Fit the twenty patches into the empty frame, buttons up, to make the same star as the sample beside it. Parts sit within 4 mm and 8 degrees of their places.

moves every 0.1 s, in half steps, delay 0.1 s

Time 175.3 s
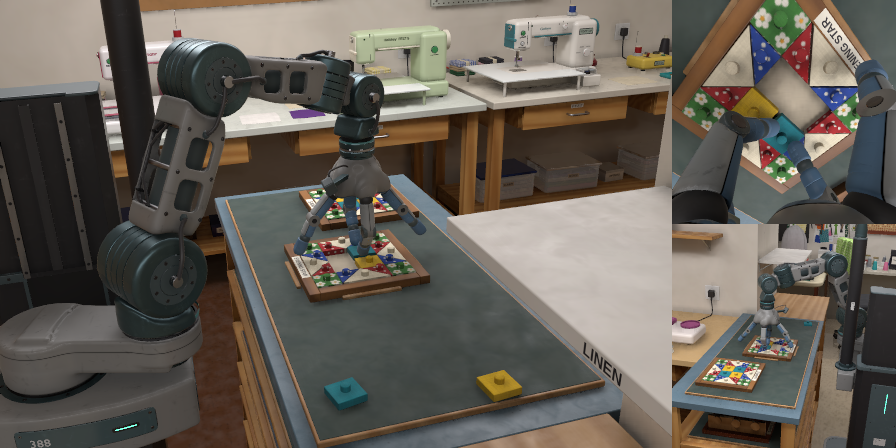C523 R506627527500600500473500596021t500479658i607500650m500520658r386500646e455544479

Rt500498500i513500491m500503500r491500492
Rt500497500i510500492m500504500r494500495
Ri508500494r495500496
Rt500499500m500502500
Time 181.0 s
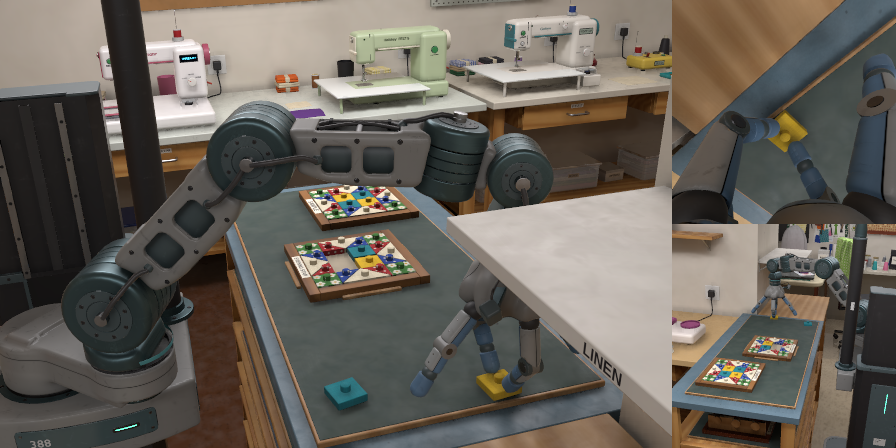C523 R547629430499600500464500593021t500480657i613500647m500520658r386500647e476557436

R477460545498502499500r504500502
R464458568i499500500r504500502e460460537
R454464586500502500500i499500500e455458541
R451476593
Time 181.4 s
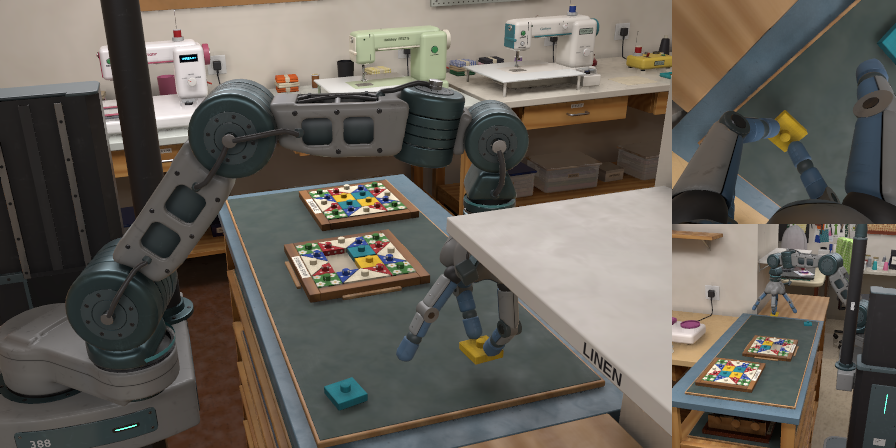C523 R542620440501600500466501594021t500480657i609500650m500520658r392500650e470552441

R449488592502502501500
R450494595502504501500
R450498595
R450500595499502502500
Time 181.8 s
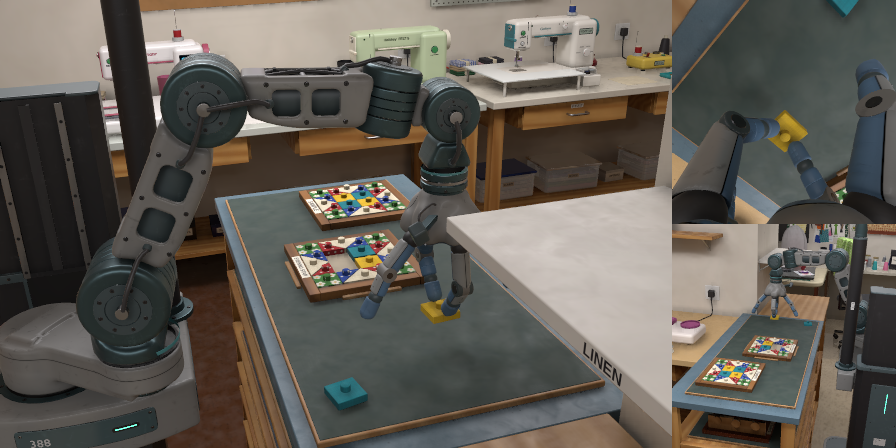C523 R532618458501600500467500595021t500480657i608500650m500520658r394500651e461545448

R449500592
R450500595502502501500
R451500593502504501500
R451500593
